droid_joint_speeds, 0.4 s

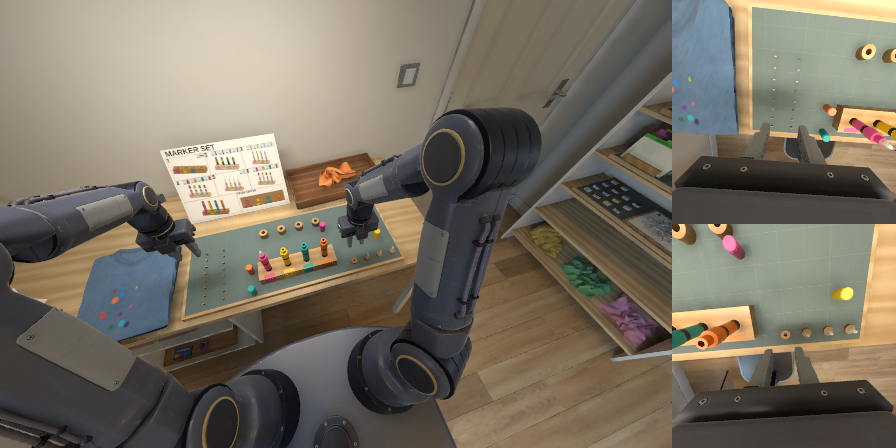R joints -27 30 -27 114 -11 41 10, 412 -193 145, 0 0 -100, 1 -100 0, 30. L joints -4 26 -14 96 -16 57 0, 470 296 200, 0 -1 -100, 1 -100 1, 40. Torso joints 552. Base. Camera 45 -20 759, 59 -17 -79, -28 -96 0

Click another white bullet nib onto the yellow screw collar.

[0.43, 0.20, 0.03, 0.06, 0.02, -0.39, -0.33, 0.73, 0.00, 0.00, 0.00, 0.00, 0.00, 0.00, 0.00, 0.64, 0.000, 0.000, 0.000, 0.000]
